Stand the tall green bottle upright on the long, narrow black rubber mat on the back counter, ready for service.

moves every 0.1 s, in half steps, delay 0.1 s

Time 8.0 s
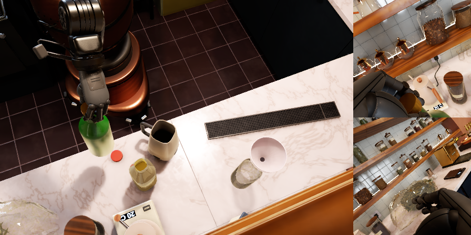C567 R369691386579507439439504421080t513490603i518589604m503590605r489590602e324619432 L456659323471592475444505583011t513478604i519456605m501452606r490460602e443584423

L574430547502484501500e492478542
L581438545502482501500e498484533
L585446540501482498500
L594456539501482498500
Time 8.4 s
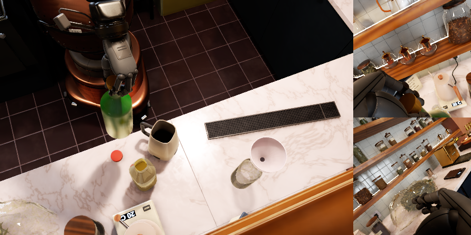C567 R369691385579507439439504421080t513490603i518589604m503590605r489590602e324619432 L473647331474592472434505575011t514478604i519456605m501452606r490460602e443580432

L599468539501482498500
L601482533500482500500
L600496531500480500500
L599510526500480500500
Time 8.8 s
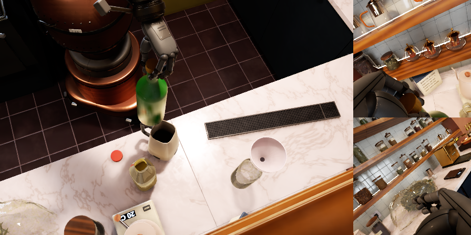C567 R369691386579507439439504421080t513490603i518589604m503590605r489590602e324619432 L495644338479593469424505565011t514478604i519456605m501452606r489460602e450579433

R499498502 L597522526500482500500
L596530525500482500500
L594536524500482500500
L591542521500482500500
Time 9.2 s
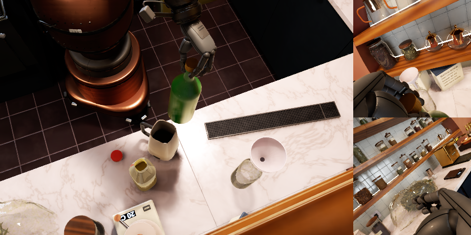C567 R369691386579508439439504421080t513490603i518589604m503590605r489590602e325618433 L516652343483593466416505554011t514478604i519456605m501452606r489460602e461581429

L587548519500482500500
L583554520500484500500
L581556519500484500500t502474491i498511495m503516491r500501499
L579558518500484500500
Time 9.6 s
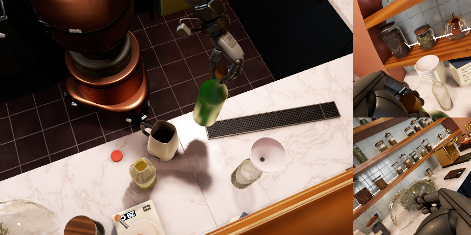C567 R369691386579508439439504421080t513490603i518589604m503590605r489590602e325618433 L534665345487593465410504544011t514478604i519456605m502452606r489460602e473586423

L577562518500484500500
L571560517498486499500m500515491r500500501
L564558517498488499500
L556550516500490500500
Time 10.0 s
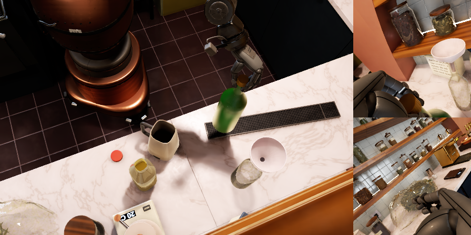C567 R369691385579508439439504421080t513490603i518589604m503590605r489590602e325618433 L550680348492593463406505534011t512478605i518456605m501451606r489461602e487594419

L547542512500492500500m503517490
L537534510500494500500
L530526510
L525516508500496500500
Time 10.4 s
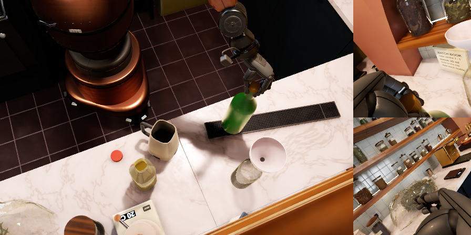C567 R369691385579508439439504421080t513490603i518589604m503590605r489590602e325618433 L559690349493593463405505530011t513478605i518456605m503451606r490461602e496601418

L517510507
L507502505t501474490i499510495m501516491r500499500
hold
L499490504497500501500
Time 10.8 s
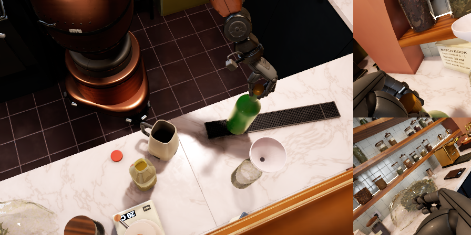C567 R369691386579508439439504421080t513490603i518589604m503590605r489590602e325618432 L562693350494593464404505528011t513478605i518456604m504451606r490460602e498604417

hold
hold
L499504504503500497500
L499514502509500495500
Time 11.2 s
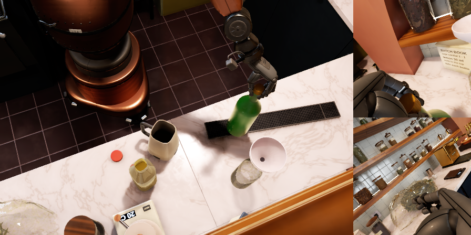C567 R369691386579508439439504421080t513490603i518589604m503590605r489590602e324618432 L562693350495593464404505528011t512477604i519457604m504451606r490460602e498604417

L497520501509500493500
L498516499507500494500t503475491m500517491
L500514504505500498500
L499506502
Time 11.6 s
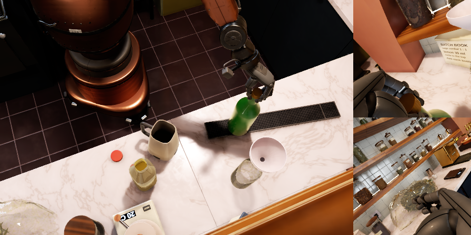C567 R369691386579508439439504421080t513490603i518589604m503590605r489590602e325618432 L562699350498595469405507529011t512477604i519457604m505450607r490460602e496607412

L499500504
hold
hold
hold
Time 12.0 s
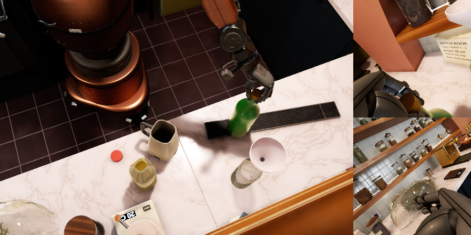C567 R369691386579507439439504421080t513490603i518589604m503590605r489590602e324618432 L562699350498595469405507529011t513477604i519457604m506450607r490460602e496608412

L499500502t503480494i498507498m499513494
Lt501493498i499502499m499505498
L499498504t500501500i500499500m500499500r500499500
L499496504500500500500t499503500i501498500m500497500r500496500
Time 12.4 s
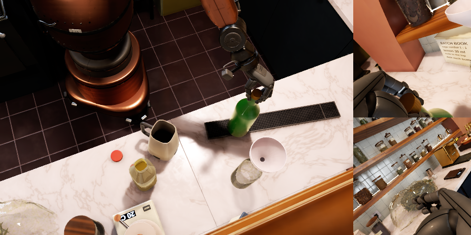C567 R369691386579507439439504421080t513490603i518589604m503590605r489590602e324618432 L562699350498595469405507529014t513479605i518455605m505450607r490460602e496608412

Lt500505500i501496500m501495500r500494500
L499494502t500514499i501484500m500484498r500477501
Lt500523499i501469499m499474498r499467500
L500492504t500525499i501454495m499468498r500465501
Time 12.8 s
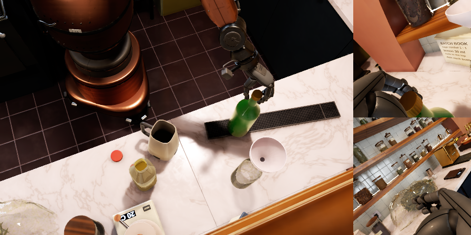C567 R369691386579507439439504421080t513490603i518589604m503590605r489590602e324618432 L562699350498595469405507529043t513492604i520438605m506434606r489439604e496607412

L500484506t500519499i498468497m498477500r501478500
L500472511t500510499i498488499m498487500r501486498
L500452517r500491498
L497436523r500493499
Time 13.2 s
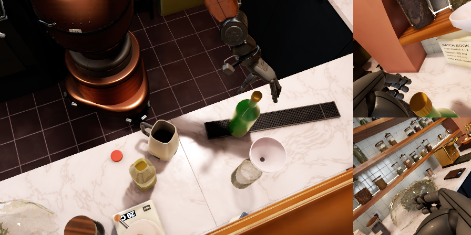C567 R369691386579507439439504421080t513490603i518589604m503590605r489590602e324618432 L562692352498595469405508529081t513510603i518409604m503411606r490414602e494603414

L487432532
L477438541m500500499
L464450546
L458464546
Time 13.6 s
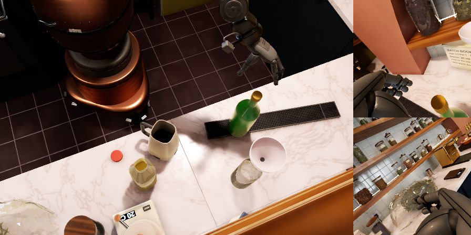C567 R369691386579507439439504421080t513490603i518589604m503590605r489590602e324618432 L558679360498595469405508529081t513511603i518411604m503410605r490410602e486592422

L464478537
L474488526
L488494515
hold
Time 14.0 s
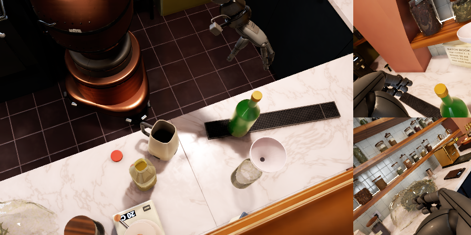C567 R369691386579507439439504421080t513490603i518589604m503590605r489590602e324618432 L552676366498595469405508529081t513511603i518411604m503410605r490410602e483587428

hold
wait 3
L501500498
hold
hold
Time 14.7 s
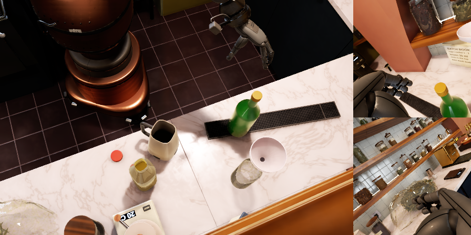C567 R369691386579507439439504421080t513490603i518589604m503590605r489590602e324618432 L552676366498595469405507529081t513511603i518411604m503410605r490410602e483587427

L500498500
hold
hold
hold
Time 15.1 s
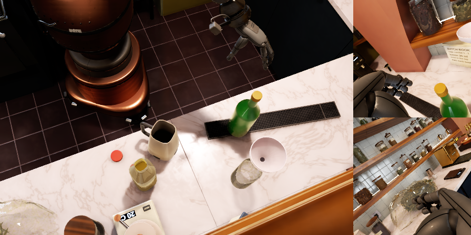C567 R369691386579507439439504421080t513490603i518589604m503590605r489590602e324618432 L552676366498595469405507529081t513511603i518411604m503410605r490410602e483587427

hold
hold
hold
hold
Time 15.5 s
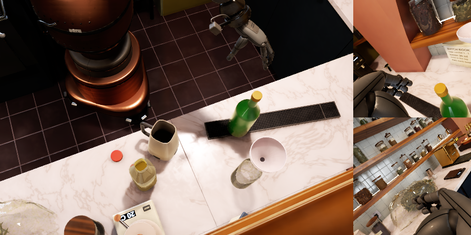C567 R369691386579507439439504421080t513490603i518589604m503590605r489590602e324618432 L552676366498595469405507529081t513511603i518411604m503410605r490410602e483587427

hold
hold
hold
hold
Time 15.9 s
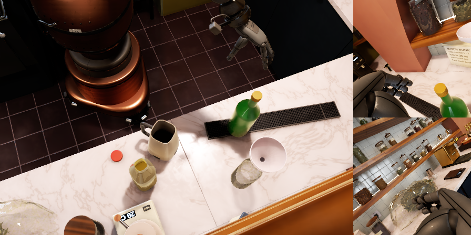C567 R369691386579507439439504421080t513490603i518589604m503590605r489590602e324618432 L552676366498595469405507529081t513511603i518411604m503410605r490410602e483587427

done
